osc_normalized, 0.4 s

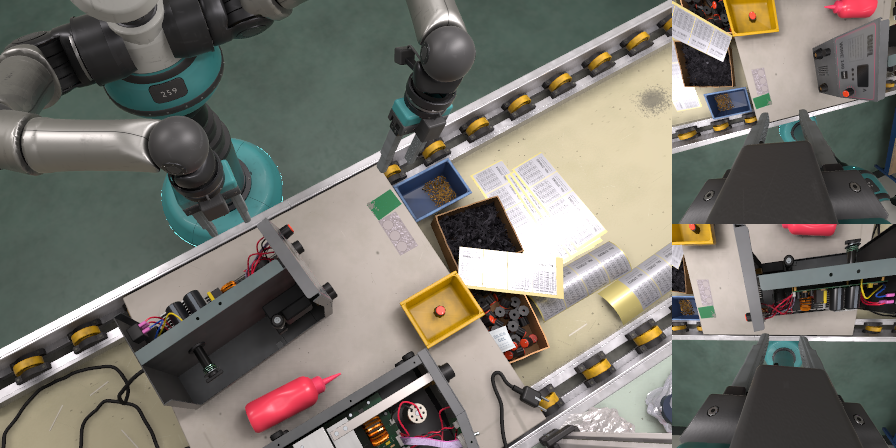R 406 31 359, 9 6 -99, 6 -100 -5, 44. L 400 321 355, 10 -25 -96, 7 -96 25, 44. Camera 748 79 1179, -32 12 -94, 36 93 0

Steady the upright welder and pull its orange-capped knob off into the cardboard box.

[0.025, 0.092, 0.003, 0.080, -0.128, 0.072, -0.10, -0.034, -0.271, -0.182, -0.375, -0.133, 0.134, -0.10]
